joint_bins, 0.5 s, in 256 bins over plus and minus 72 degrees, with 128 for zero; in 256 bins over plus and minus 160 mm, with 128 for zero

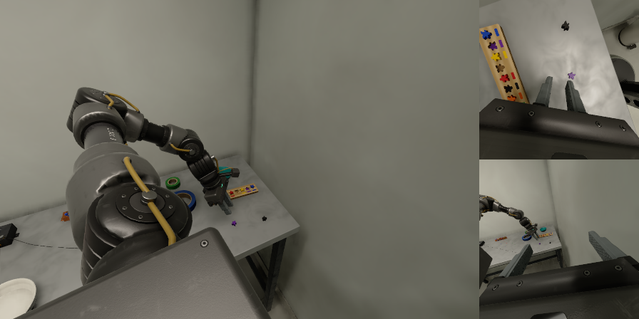R joints 70 51 -43 142 -44 -4 -78, 421 -74 446, 28 94 -20, 96 -27 8, 110. L joints 66 97 -101 109 -35 3 -121, 333 555 54, 31 -25 -92, -64 -77 -1, 26. Torso joints 815. Camera 95 75 676, 41 69 -60, 86 -51 0

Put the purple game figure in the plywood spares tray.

128 128 128 128 128 128 128 255 125 121 127 129 128 128 116 61 128
